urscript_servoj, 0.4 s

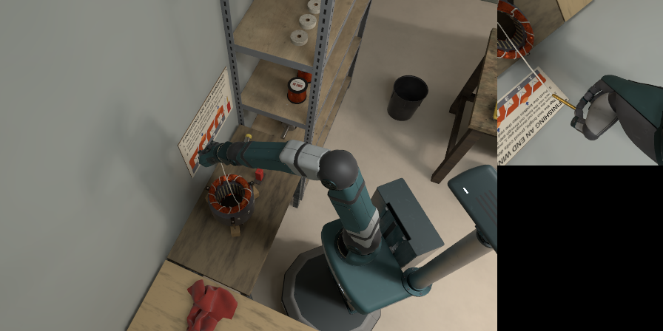R joints 52 16 111 1 -98, 408 -502 1326, -5 -90 -43, 87 17 -46, 0, tips 18 38 106, 19 51 108, 7 45 63. Torso joints 867. Base. Camera 443 246 2517, -11 -46 -88, -94 35 -6
servoj([0.9054, 0.2787, 1.9454, 0.0176, -1.7098])
rq_move(255)
set_thumb([0.018, 0.038, 0.106])
set_index([0.019, 0.051, 0.108])
set_middle([0.007, 0.045, 0.063])
set_torso([0.867])
set_base([0.000, 0.000, 0.0000])

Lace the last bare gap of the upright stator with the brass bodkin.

servoj([0.9173, 0.5112, 1.9791, -0.0792, -1.8162])
set_thumb([0.018, 0.043, 0.104])
set_index([0.020, 0.046, 0.105])
set_base([0.000, 0.000, -0.0003])
